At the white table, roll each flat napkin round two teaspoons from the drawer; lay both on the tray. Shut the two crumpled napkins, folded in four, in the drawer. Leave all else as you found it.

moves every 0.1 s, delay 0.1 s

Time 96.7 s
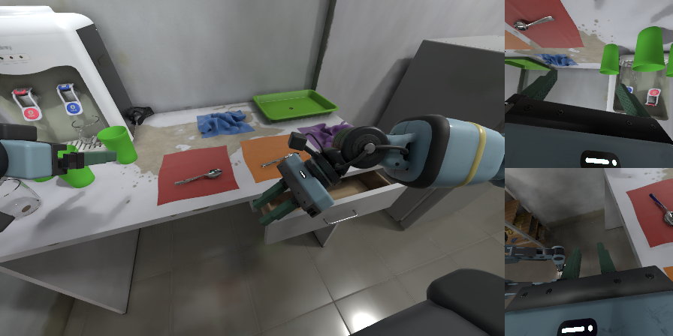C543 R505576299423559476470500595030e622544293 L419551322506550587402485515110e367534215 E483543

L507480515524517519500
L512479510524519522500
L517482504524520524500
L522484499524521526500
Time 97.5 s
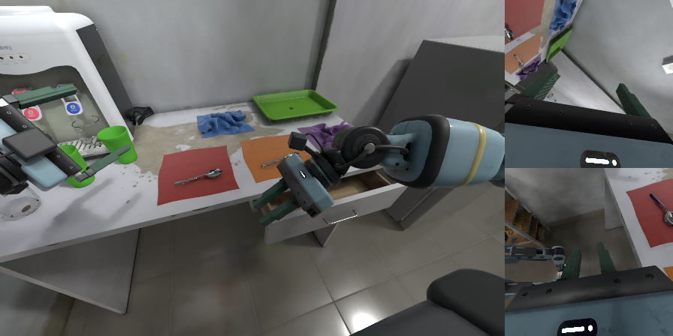C543 R505576299423559475470500595030e622544293 L438538322547500588463409520110e366539211 E483543

L536504475525522534500
L535509473526522534500
L533513472525521533500
L530517471525521532500
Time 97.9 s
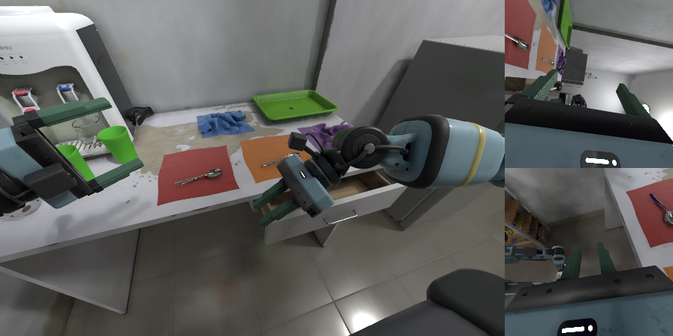C543 R505576299423559476470500595030e622544293 L453541310573502568516402485110e366541211 E483543

L525521471524521531500e501507503
L520525472523520530500e500508501
L514528475522519528500e500505501
L510528477521519526500e501502503
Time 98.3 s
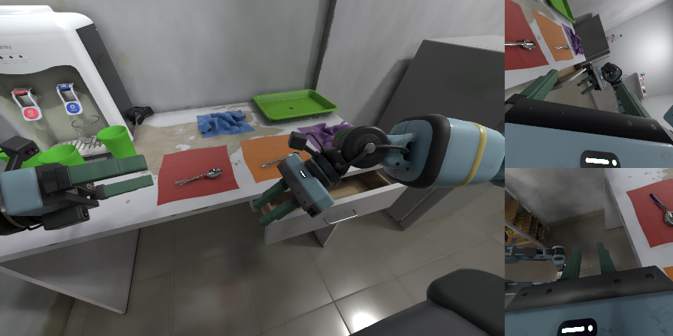C543 R505576299423559476470500595030e622544293 L462552298587518546545431443110e366543212 E483543

L506528480519517525500e500504501
L502527482518516523500
L499526485516515521500
L497524488513514519500
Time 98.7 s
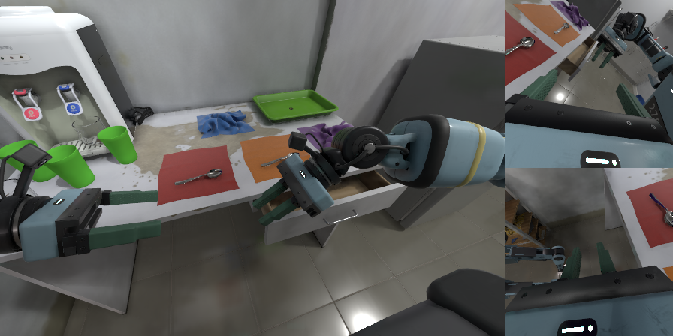C543 R505576299423559476470500595030e622544293 L463564290586538533546468417110e366545212 E483543

L496522490511512517500
L495519492510510515500e501504502
L495515494508509512500
L495513495507508510500
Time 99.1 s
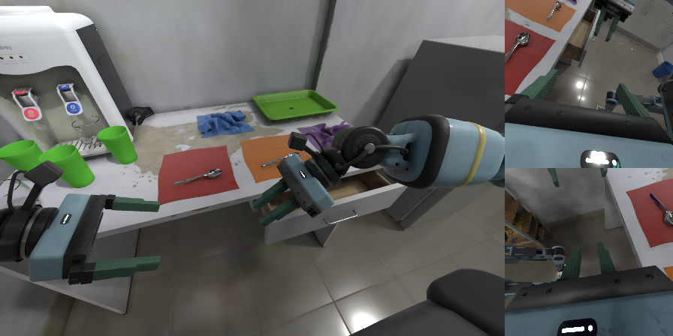C543 R505576299423559476470500595030e622544293 L461573286581553526536491407110e367545213 E483543

L496510496505506508500
L497507497503504506500
L498504499502502503500
hold
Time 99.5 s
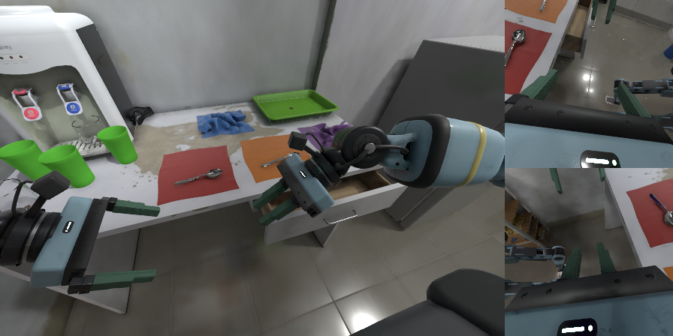C543 R505576299423559476470500595030e622544293 L460576285577559524530500405110e367545213 E483543

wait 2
E506505
E527522
E552543
E566555
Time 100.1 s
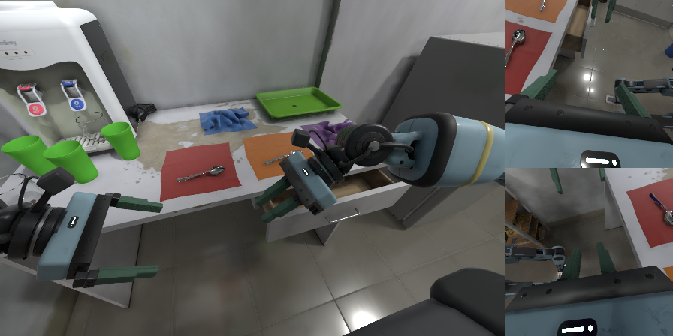C546 R509575300421559480476500597030e626543286 L463575288579559520524500403110e366544222 E486546

E558549
hold
hold
hold
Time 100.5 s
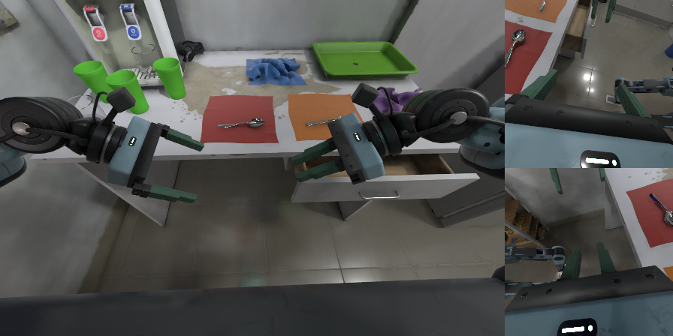C557 R525571299419559499499500600030e635539260 L478571299581559501501500400110e368540256 E499557

hold
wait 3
B501499500
B503496500
B505492500
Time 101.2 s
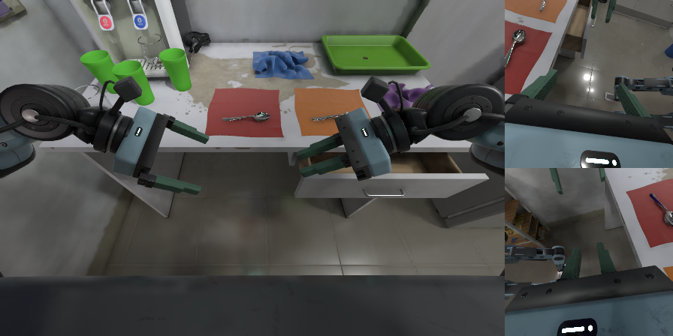C557 R526571299419559499499500600030e636539259 L478571299581558500500500400110e369540258 E500557

B509487500
B512482500
B515478500
B517474500
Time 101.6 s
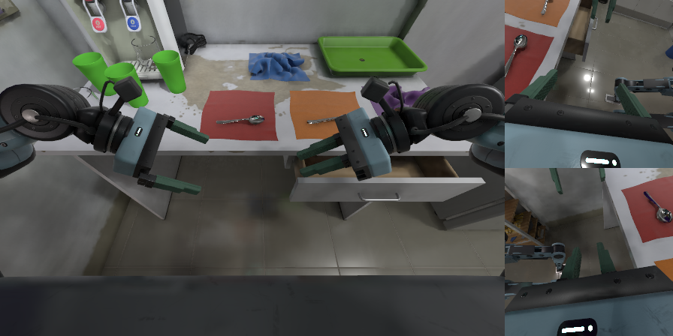C557 R526571299419559499500500600030e637539260 L478571299581558500501500400110e370540259 E500557

B519471500
B521469500
B523466500
B523465500
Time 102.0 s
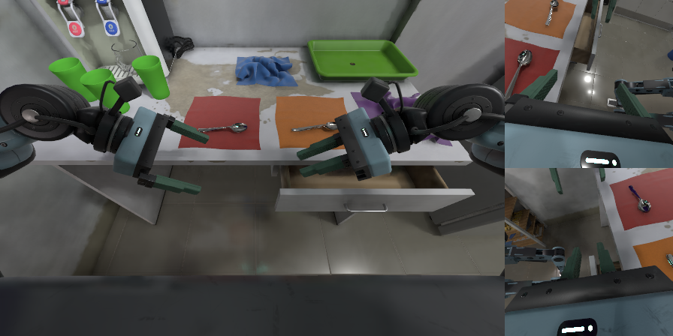C557 R526571299419559499499500600030e638539260 L478571299581558500501500400110e370540259 E500557

B524464500
B524464500
B524464500
B524464500
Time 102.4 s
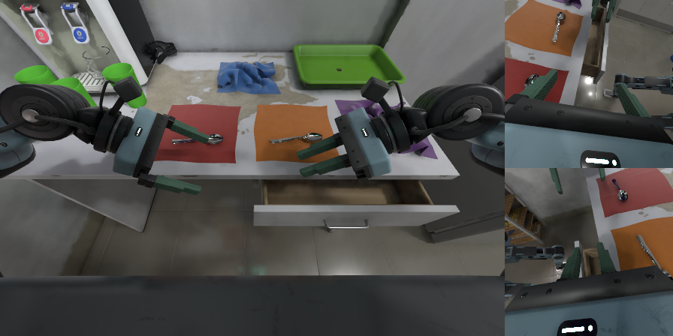C557 R526571299419559499499500600030e638539260 L478571299581559500501500400110e370540259 E500557

B523466500
B521469499
B519472499
B517474500
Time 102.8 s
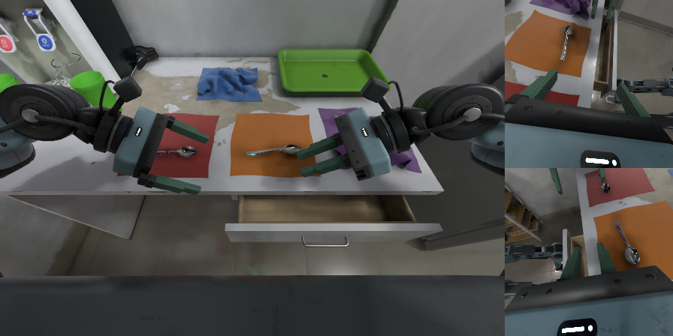C557 R526571299419559499499500600030e637539260 L478571299581559500501500400110e370540259 E500557

B515477501
B512482500
B509487500
B506491500
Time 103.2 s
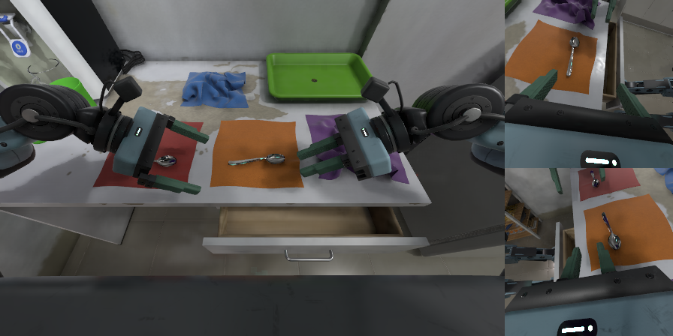C557 R526571299419558499499500600030e636539259 L478571299581559500501500400110e368540258 E500557

B503495500
hold
hold
hold
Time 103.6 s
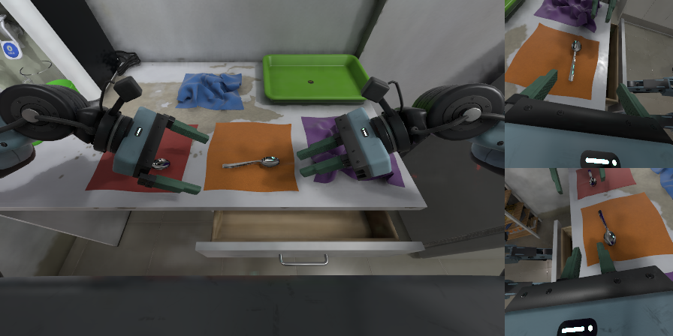C557 R526571299419559499499500600030e636539259 L478571299581559500501500400110e368540258 E500557

hold
L500500500500500500460
R499501500 L501501500500500500460
R498503500 L501503500500500500460
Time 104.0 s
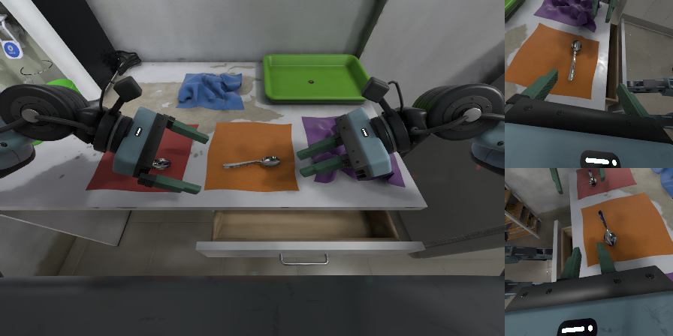C557 R526571299419559499499500600030e636539259 L478571299581558500501500400094e368540258 E500557

R498505500 L502505500500500500460
R497507500 L504507500500500500460
R495509500 L505509500500500500472
R494511501 L505511500
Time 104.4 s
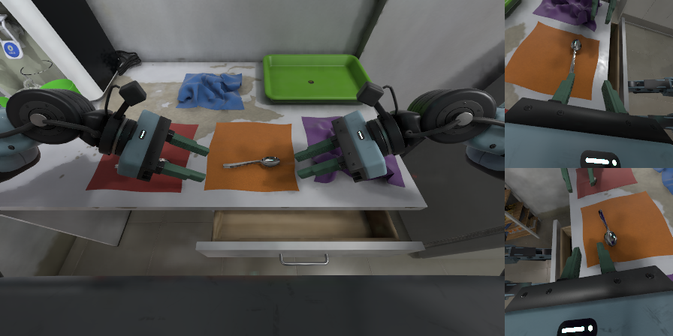C557 R524574299419559499499500600030e635540260 L480574299581558500500500400037e369542259 E500557

R494512501 L505512500
R494512500 L506513500
R495513500 L505513500
R497513501 L503513500500500501500
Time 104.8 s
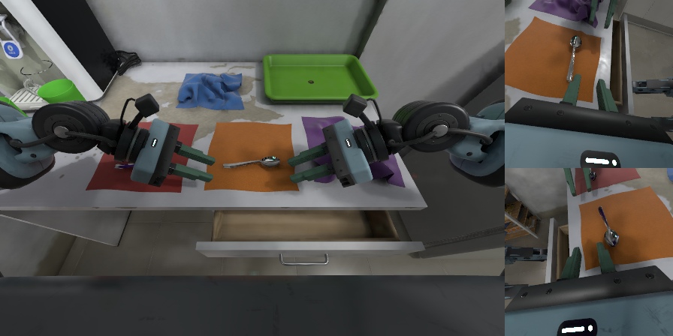C557 R522579299419559499499500600030e633543262 L482579299581558500500500400030e371544261 E500557

R498513500 L502513500
R499512500 L501512500
R500510500 L500511500
R500509500 L500509500
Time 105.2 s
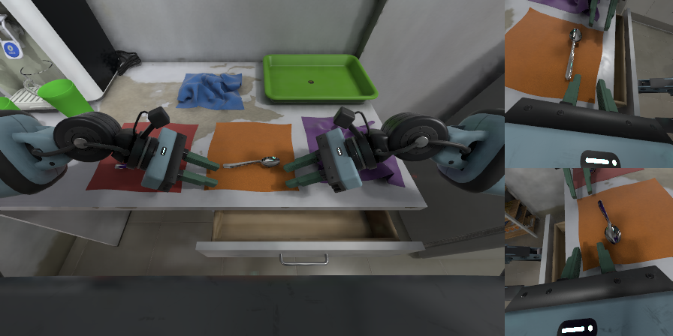C557 R521584300419559499499500600030e632545263 L483584299581559500500500400030e371546261 E500557

R500507500 L500506500
R500504500 L500504500
hold
hold
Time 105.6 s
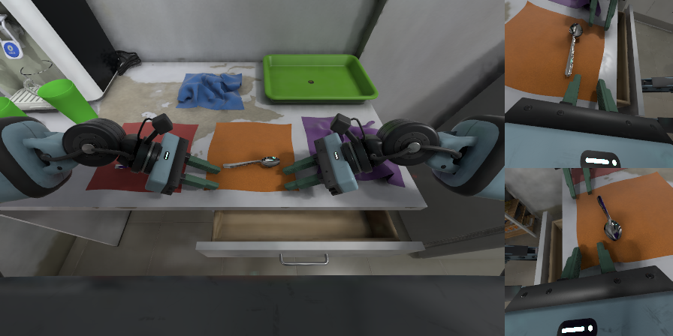C557 R521587300419559499500500600030e632546263 L483587299581559500500500400030e371547261 E500557

L500500500
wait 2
R500501500 L500501500
R500503500 L500502500
R500503500
R500503500 L500501500
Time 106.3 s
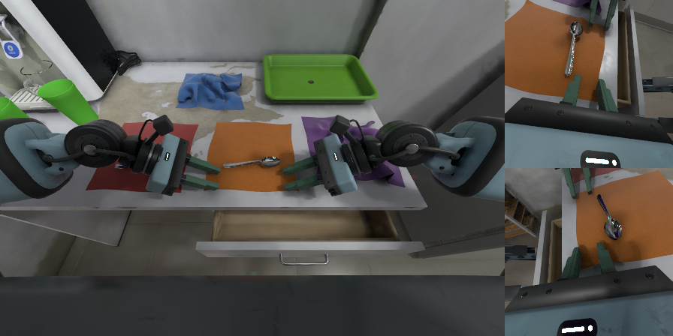C557 R521588300419559499499500600030e632546263 L483588299581559500500500400030e371547261 E500557

R500503500 L500501500
R500503500 L500502500
hold
hold
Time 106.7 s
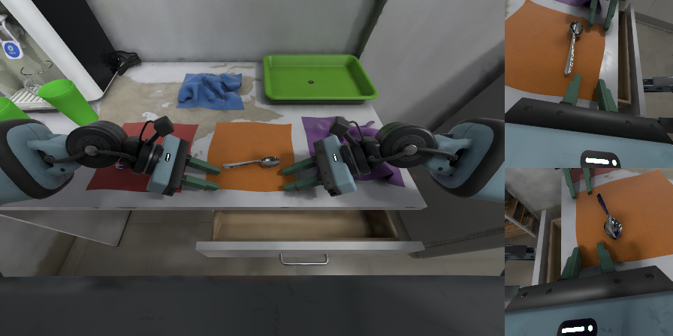C557 R521588300419558500499500600030e632547263 L483588299581559500501500400030e371548261 E500557

L500502500
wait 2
R500504500500500499493 L500502500500500500493
L500503501
R500503501499500499495 L500502501500500500496
L500502502
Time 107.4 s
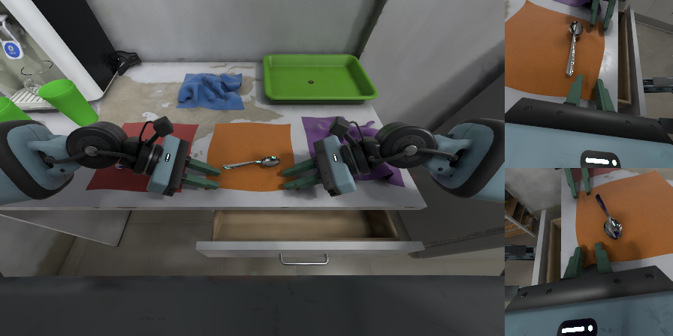C557 R521588300419558500499499600020e632547263 L483588299581558501501500400020e371548261 E500557

R500503502500500500497 L500503502500500501496
hold
R501503502500500499494 L499502502500500501495
hold
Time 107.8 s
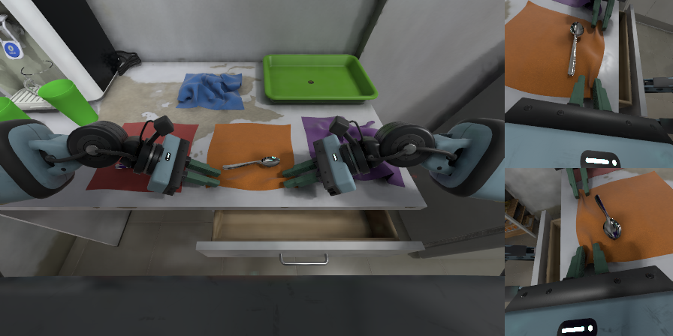C557 R521588300418558500499500600011e632547263 L483588300581558501501500400011e372548261 E500557

R500503502499500499497 L500502502500500501497
R500503502 L500503502
R501503502500500499497 L500502502500500500497
R501503502 L500502502
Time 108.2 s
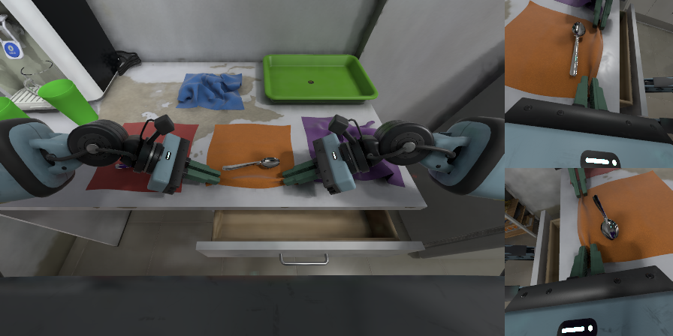C557 R521588301419558499499500600007e632547263 L483588300581559500501500400002e372548262 E500557

L500502503
R500503502
R500503502 L499503502
L499502502
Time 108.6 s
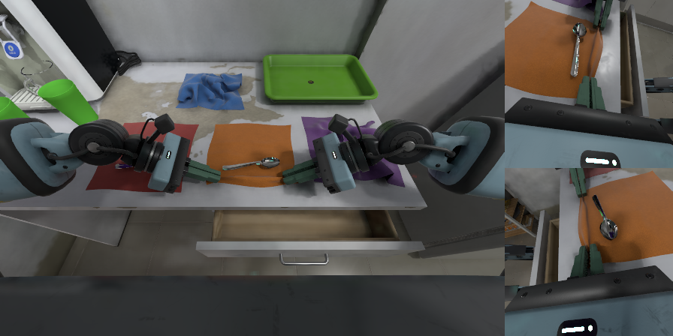C557 R521588301419558499499500600007e632547264 L483588301581558500501500400002e372548262 E500557

hold
hold
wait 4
R501502501 L500502501499500501500
R501501502498500500500 L500500502
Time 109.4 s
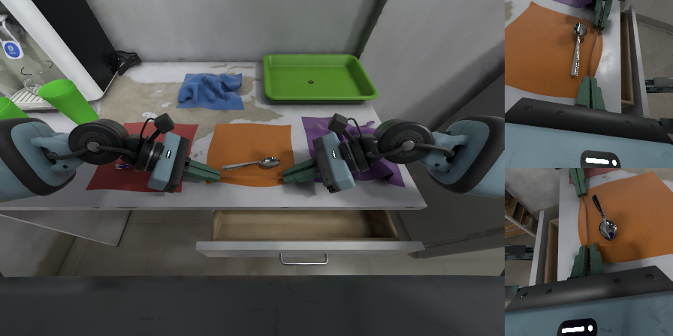C557 R521588302419559499499500600007e632547264 L483588301581559500500499400002e372548262 E500557

R500499503497500500500 L500498503498500501500
R500496503497500499500 L500495504496500500500
R500493504496501499500 L499493505495500500500
R500492504495501499500 L499493505495500501500
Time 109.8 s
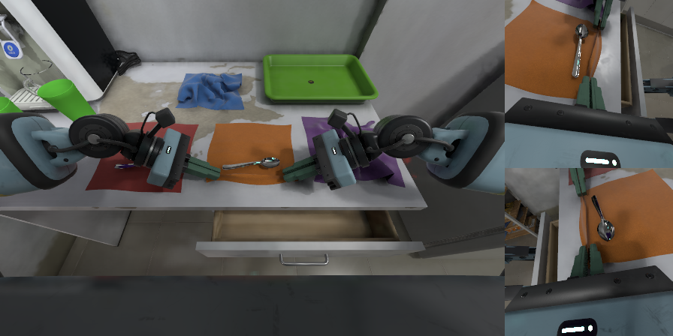C557 R521586303419559497500505600007e631546265 L483586302581559497500494400002e373548263 E500557

R500494505494500500500 L500494505495500501500
R500495505494500500500 L500495505494500500500
R500496505494500500500 L500496505494500500500
R500496506494500500500 L500497505494500500500
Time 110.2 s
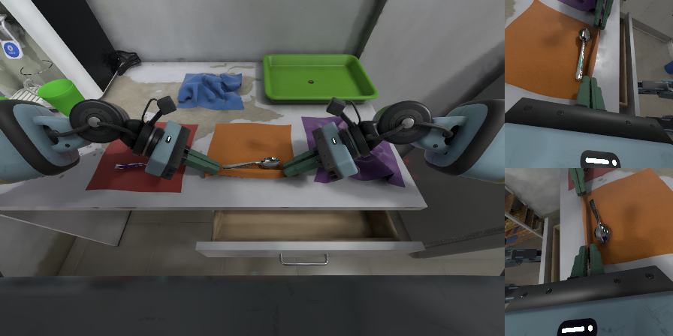C557 R521584305419558492500514599007e629546267 L483584305580559492500486401002e375547266 E500557

R500497505494500500500 L500497506494500500500
R500497505494500500500 L500496506494500500500
R500497506493500500500 L500497505494500500500
R500497506493500500500 L500498506494500499500
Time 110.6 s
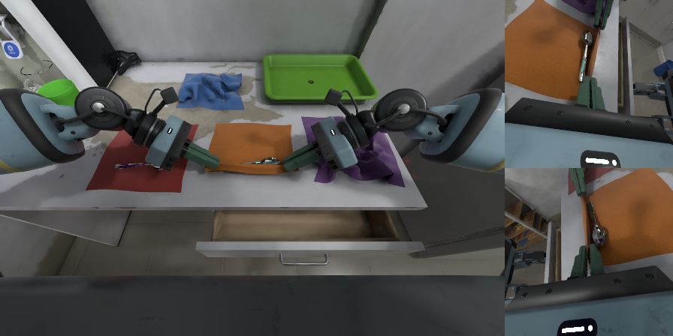C557 R521583307419557486500524597007e627547269 L483582307580558486500476403002e377548268 E500557

R500499507494500500500 L500499507494500500500
R500501507495500500500 L500500507494500500500
R500501507494500500500 L500501507494499500500
R500501508494500500500 L500502507494500500500
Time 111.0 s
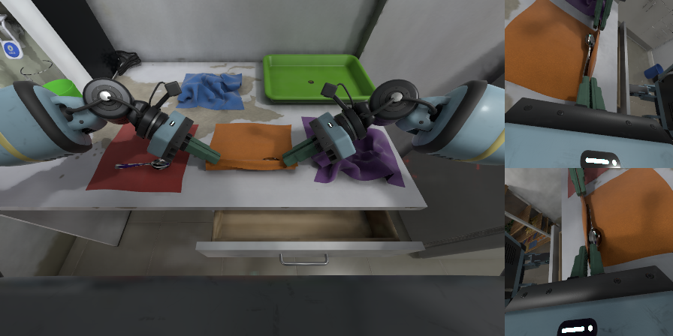C557 R521582310419556480500533594007e624547272 L483582310581556481501467405002e379549270 E500557

R500501507494500500500 L500501507494500500500
R500502507494500500500 L500501508494500500500
R500503509494500500500 L500503508494500500500
R500504509495500500500 L500505509495500500500
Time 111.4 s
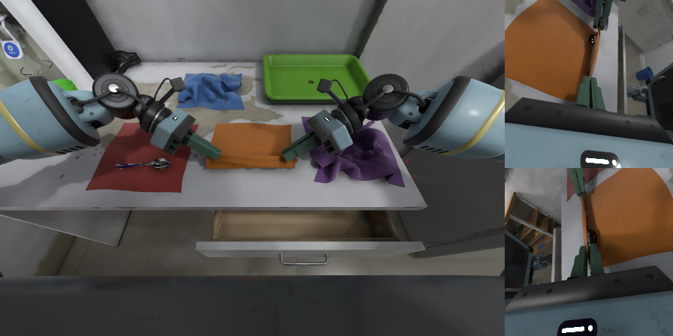C557 R521583314419553475500542591007e621549275 L483583314581554476500459409002e382550274 E500557

R500505509496500500500 L499505509495500500500
R500506508497500500500 L500505508496500500500
R500505506498500499500 L500505506
R500503504499500499500 L500503504499500500500
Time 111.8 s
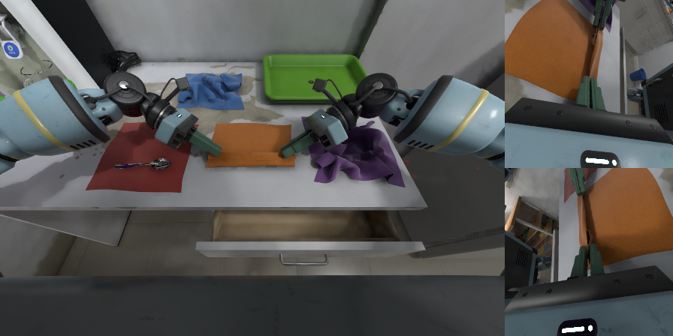C557 R521585317419552472500547588007e618550277 L483585317581552473500454411002e385551276 E500557

R500501502499500500500
hold
hold
R500500500500500500511 L499500500500499501516
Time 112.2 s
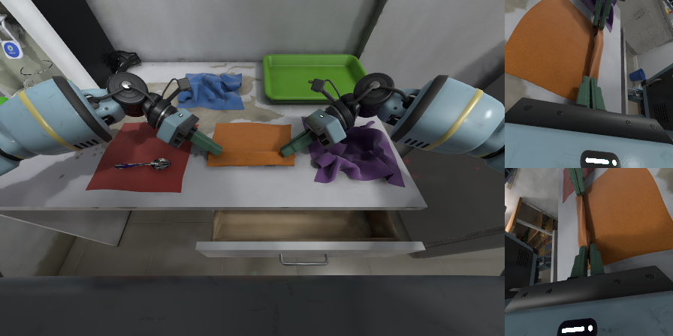C557 R521586318419552472500547588007e618551277 L483585317581552472500453412002e386552276 E500557

hold
L500500500500500500500
hold
hold
R500500500501500500500
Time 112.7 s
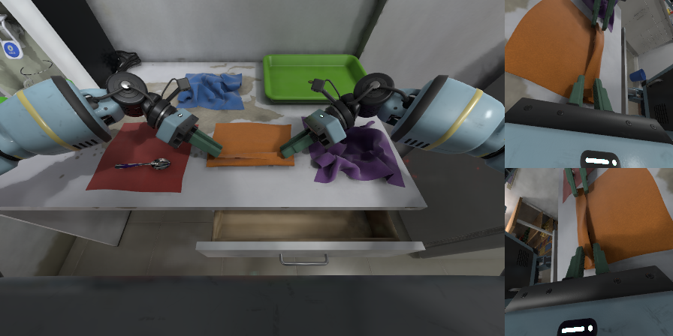C557 R521586318419552472500548588018e618551277 L483585317581553473501453412018e386551276 E500557

R500499500 L500500500501500500500
R500499500502500500500 L500499500502500500500
R500498500503500500500 L500499501503500500500
R500497500504500500500e503495499 L500499501504500500500
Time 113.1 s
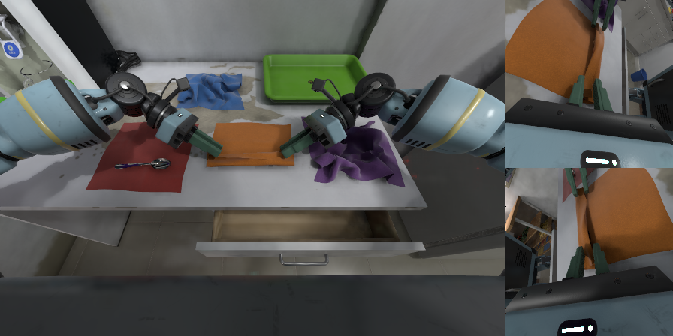C557 R521585318419553473500545589018e618550277 L483585318581553474501456410018e385551276 E500557

R500497500505500500500e503494499 L500498500505500500500e496495498
R500499501505500500500 L499499501505500500500
R500500502505500501500 L499500502505500500500
R500501502505500501500 L500501502505500500500
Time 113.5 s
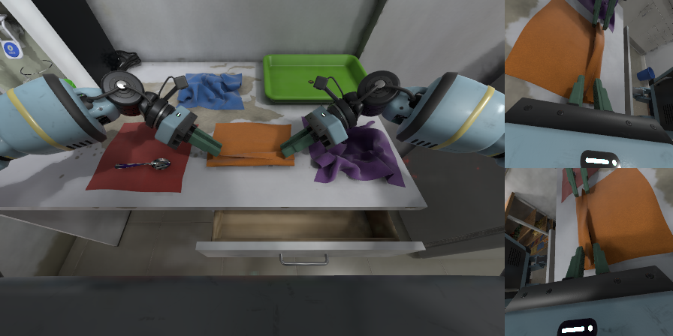C557 R521584318419554477500538593018e619549276 L482585318581555479501463407018e384550275 E500557

R500501502505500500500 L500501502505500500500
R500501502505500500500 L500501502505500500500
R500501502506500500500 L500501503505500500500
R500501502505500500500 L500501502505500500500
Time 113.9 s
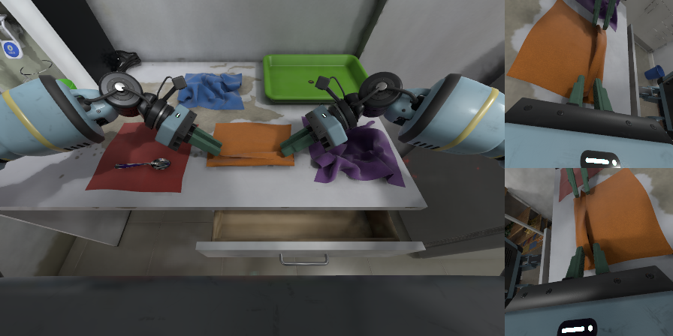C557 R521585319419556482499530595018e620549275 L482585319581557483501470405018e383550274 E500557

R500501503505500500500 L500501502505500500500
R500501502505500500500 L500501502505500500500
R500501502505500500500 L500501502505500500500
R500501502506500500500 L500501503506500500500
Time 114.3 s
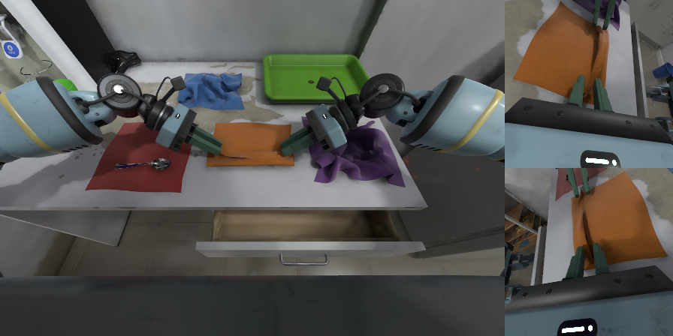C557 R521585320419557486499522597018e621549275 L482585320581558487501478403018e382550273 E500557

R500501503506500500500 L500501503506500500500
R500500505505500500500 L500501504505500500500
R500500507505500500500 L500501507505500500500
R500501508505500500500 L500500508505500500500
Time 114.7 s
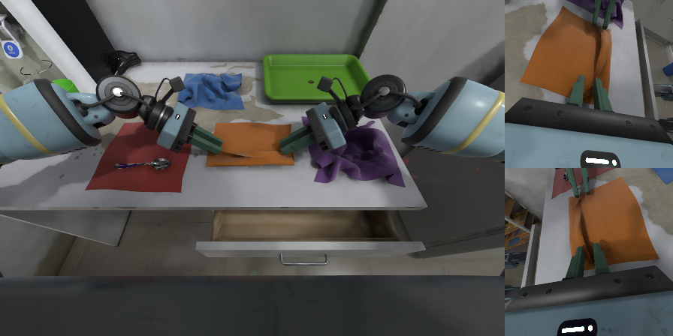C557 R521585322419558491499514599018e621549274 L483586322581559492501486401018e382550273 E500557

R500501508505500500500 L499500508505500500500
R500500507505500500500 L499500508505500500500
R500499507505500500500 L500499507505500500500
R501495505505500500500 L499495505505500500500
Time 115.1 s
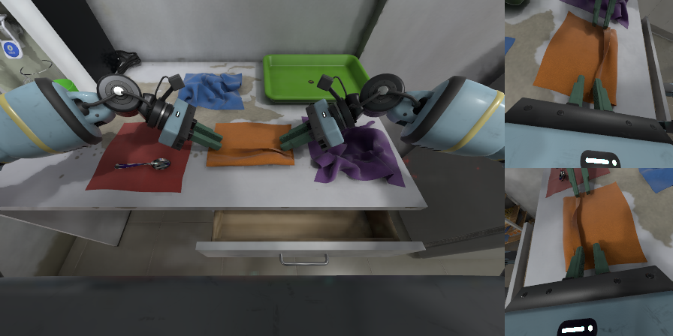C557 R521585326419559496499506600018e621549275 L482586325581559497501494400018e383550273 E500557

R503491503504500500500 L498491503504500500500
R503490501503500500500 L497490501503500500500
R502491501503500500500 L497491500502500500500
R502493501 L498493500502499500500
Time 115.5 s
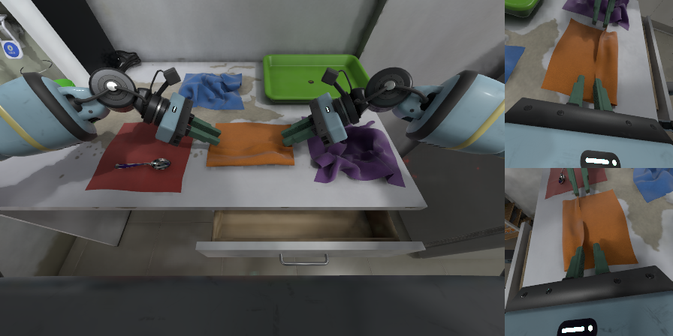C557 R522581326419559499499501600018e622547274 L481582326581559500501499400018e381549272 E500557

R501496500501500500500 L499495501
R500498500
L500500500
R500500500
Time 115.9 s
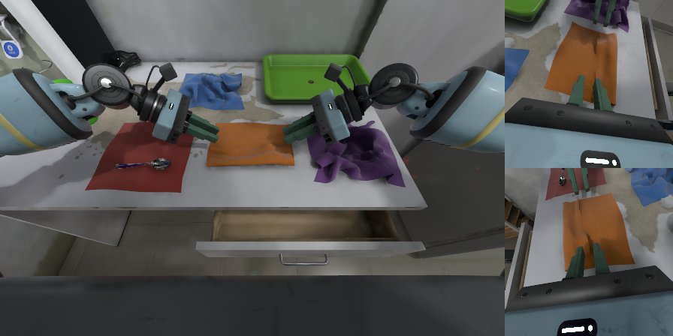C557 R522580327419559500499500600018e623547274 L481580326581559501502500400018e381548272 E500557

hold
hold
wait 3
R500500499500500500524 L501500499500501500518
R500500497 L502500497
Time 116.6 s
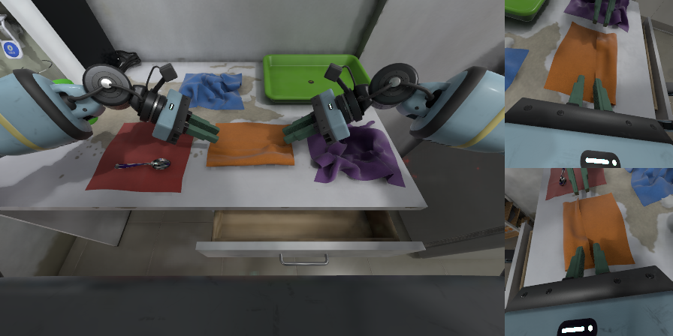C557 R522580326419559500499500600022e623547274 L481581326581559501501500400018e381548272 E500557

R500500495 L504499495
R500500493 L505499493
R500500491e505495496 L506500491e498495499
R499499489 L506500489
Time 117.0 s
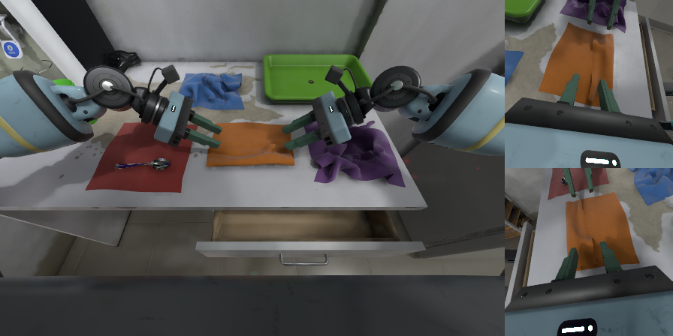C557 R522580323419559500499500600042e624546272 L483580323581559500501500400036e380547272 E500557

R499499488 L507499488
R499500487 L508499488
R500500488 L509499488
R500500488 L508499488
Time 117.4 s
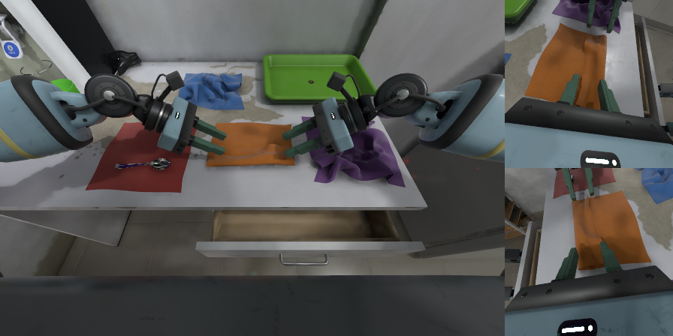C557 R522580318419559500499500600042e626545270 L487580318581559500501500400036e380546272 E500557

R499503490 L508501489
R499506493 L507504490
R500508496 L505508493
R500510498 L504511496500501500500
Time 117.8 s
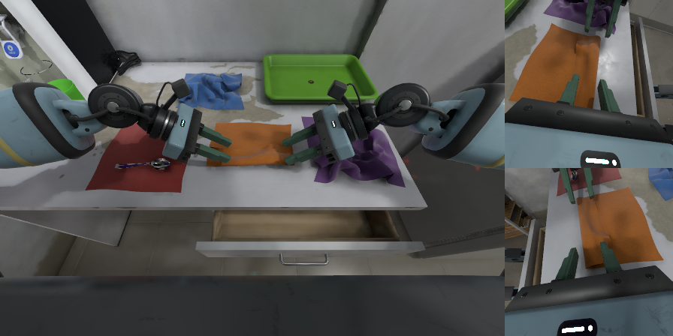C557 R522582315419559500499500600042e628546269 L490582314581559500501500400036e380547272 E500557

R499510499 L503511499
R499508499 L502509500
R500505499 L501507499
R500504500 L501504499
